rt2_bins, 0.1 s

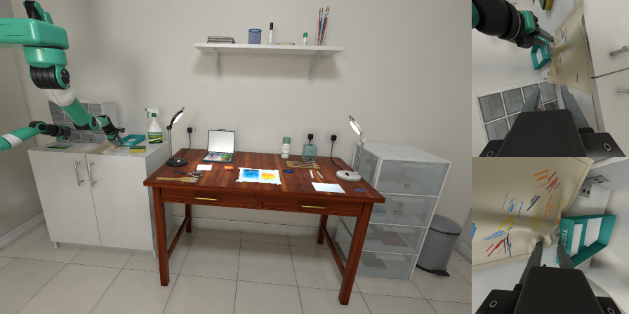R 585 -90 76, 61 0 -79, 79 0 61, 28. L 441 70 156, 87 -27 -41, -39 12 -91, 40. Base. Camera -878 -999 517, 95 7 -31, 8 -100 4

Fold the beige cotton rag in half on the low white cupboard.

0 125 128 134 128 118 128 159 128 128 128 128 128 128 128 128 128 128
